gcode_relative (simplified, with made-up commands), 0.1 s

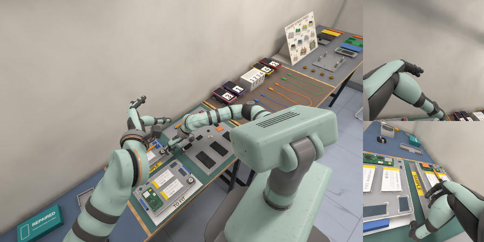R 509 -96 59, -25 27 -93, 77 63 -3, 38, tips 12 4 97, 13 75 97, 5 36 62. L 392 46 563, 7 -93 -37, -97 2 -24, 81, tips 13 10 103, 18 -89 104, 3 -89 105. Base. Camera 58 286 942, 48 -49 -73, -76 -64 -7

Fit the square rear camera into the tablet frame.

T1 G91 G1 X6.1 Y-23.0 Z0.3 A0.4 B-0.6 C-4.0 S38.1
